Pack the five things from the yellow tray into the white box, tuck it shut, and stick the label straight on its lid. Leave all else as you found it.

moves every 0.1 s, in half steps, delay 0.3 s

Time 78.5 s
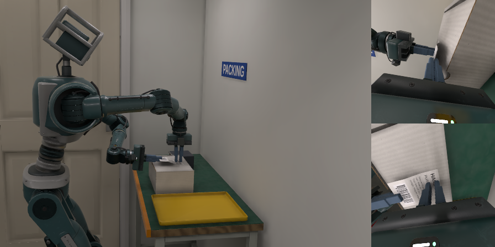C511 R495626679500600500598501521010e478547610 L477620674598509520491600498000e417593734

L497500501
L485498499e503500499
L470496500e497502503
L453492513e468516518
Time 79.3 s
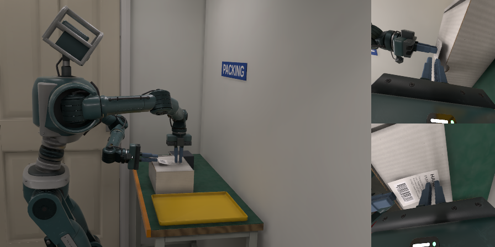C511 R495627679500600500598500521010e478547610 L470619675598509520491600498008e414594736

R451498489e503478486 L472494524
R465516492 L485498512
R484524496 L496500505
R494518498
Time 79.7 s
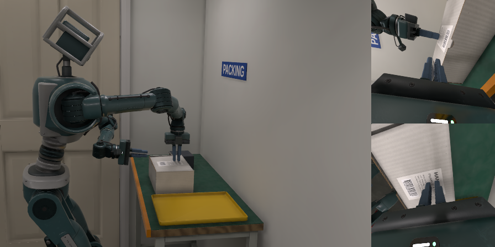C511 R492624678500600500598500521010e478545608 L459617684598509520491600498008e399596746

R496506499
R492494499
R484482496
R464484493
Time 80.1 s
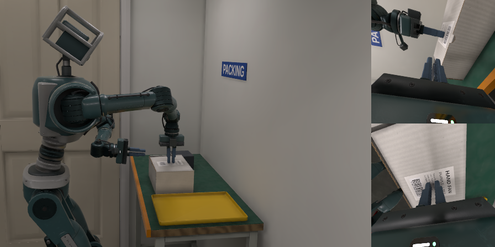C511 R487627677501600500598499521010e478544607 L457617685598509520491600498008e396595747

R446500489
R458516491
R482524496
R496518499
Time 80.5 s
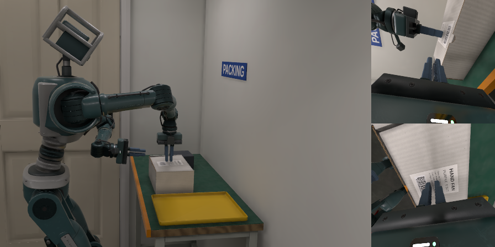C511 R483625676500600500598500521010e478542606 L457617685598509520491600498008e396596747

hold
hold
R498484499 L488496521500500500540
R494460492500500500540 L477490541500500500540
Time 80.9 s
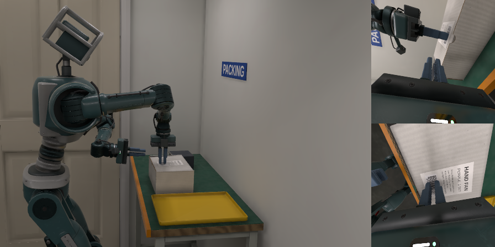C511 R477627675500600500598500520010e478542606 L457617685598509520491600498008e396595747

R482438472500500500540 L472488547500500500540
R471432449500500500540 L476490542500500500540
R463440431500500500537e500446434 L487494525500500500533
R459452426e497450431
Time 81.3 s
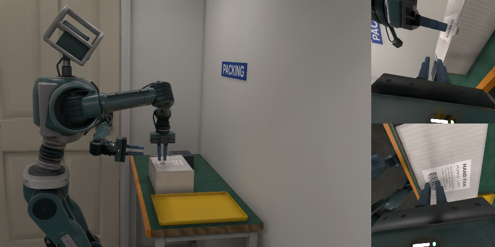C511 R476622674500600500598500521018e479539604 L453615691598509520491600498023e392593751

R465464437e495464443
R476476455
R487490478 L500500500
R496498494
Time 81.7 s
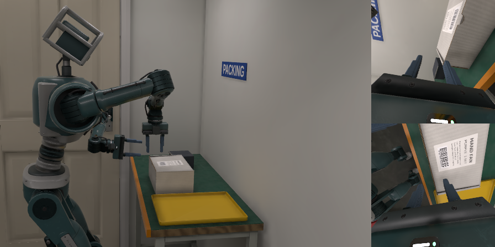C511 R468609659500600501598499520054e479528591 L451614695598509520491600498058e386588756

hold
hold
hold
R500500500
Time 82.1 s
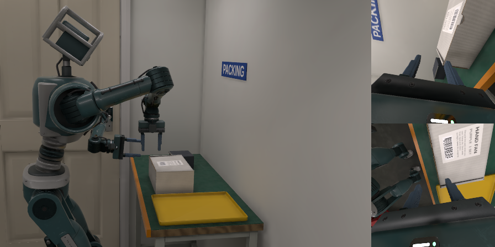C511 R466607655500600500598500520059e478525585 L451614695598509520491600498060e386589756

hold
hold
hold
hold
